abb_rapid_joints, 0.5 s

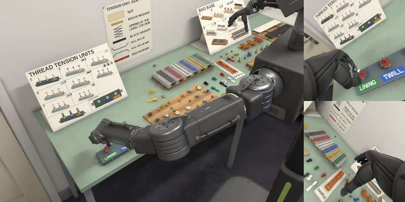R joints 35 91 -21 126 -103 71 -142, 442 -358 291, 0 0 -100, 100 0 0, 81, tips 13 -10 103, 18 89 104, 3 90 105, -11 90 102, -24 88 86. L joints 84 78 -111 77 114 -28 -16, 516 504 80, 0 -13 -99, -100 4 0, 8, tips 14 -23 91, 15 -53 92, 6 -36 59, -8 -35 52, -18 -33 47. Torso joints 779. Base. Camera -157 873 933, 54 -53 -65, -72 -69 -4
T_ROB_R: MoveAbsJ [34.6,90.7,-20.6,125.9,-103.4,71.1,-141.9], vmax, fine, tool0;
T_ROB_R: g_MoveTo 80.6;
T_ROB_R: Set_thumb [12.5,-10.4,103.3];
T_ROB_R: Set_index [17.7,89.0,104.3];
T_ROB_R: Set_middle [3.3,89.6,105.3];
T_ROB_R: Set_ring [-10.5,89.9,102.2];
T_ROB_R: Set_little [-23.7,87.8,85.8];
T_ROB_L: MoveAbsJ [84.0,78.4,-110.6,77.4,113.8,-28.1,-15.8], vmax, fine, tool0;
T_ROB_L: g_MoveTo 8.4;
T_ROB_L: Set_thumb [14.3,-23.4,90.9];
T_ROB_L: Set_index [14.7,-52.5,92.1];
T_ROB_L: Set_middle [5.5,-36.4,58.6];
T_ROB_L: Set_ring [-8.4,-34.6,52.1];
T_ROB_L: Set_little [-18.0,-32.9,47.2];
Set_torso [778.6];
Set_base [0.0,0.0,0.0];

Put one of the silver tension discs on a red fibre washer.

T_ROB_L: MoveAbsJ [83.0,78.0,-110.6,77.0,114.6,-27.1,-16.5], vmax, fine, tool0;
T_ROB_L: g_MoveTo 6.3;
T_ROB_L: Set_thumb [14.1,-24.6,90.4];
T_ROB_L: Set_index [14.7,-51.1,91.4];
T_ROB_L: Set_ring [-8.5,-34.8,52.0];
T_ROB_L: Set_little [-17.5,-32.9,47.6];
Set_base [0.1,0.0,0.0];
